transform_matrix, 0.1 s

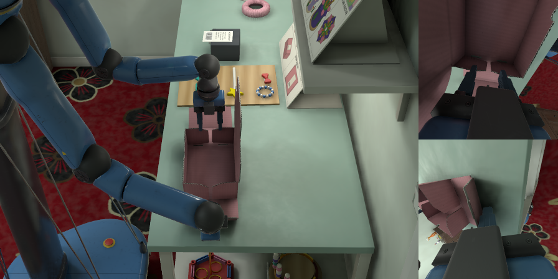R 514 -241 19, -2 57 -82, 3 -82 -57, 0. L 505 116 82, 1 0 -100, -100 -3 -1, 51. Base. Camera 580 -1297 1279, -4 75 -66, 100 3 -3
right matrix: 0.999 0.028 -0.020 0.514 0.035 -0.821 0.570 -0.241 0.000 -0.570 -0.822 0.019; gripper: 0.000
left matrix: 0.031 -0.999 0.009 0.505 -1.000 -0.031 -0.005 0.116 0.005 -0.009 -1.000 0.082; gripper: 0.051
base: 0.000 0.000 0.000

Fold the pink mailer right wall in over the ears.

right matrix: 1.000 0.022 -0.018 0.515 0.028 -0.820 0.571 -0.234 -0.002 -0.572 -0.820 0.024
left matrix: 0.031 -1.000 0.001 0.503 -1.000 -0.031 -0.003 0.117 0.003 -0.001 -1.000 0.073; gripper: 0.052
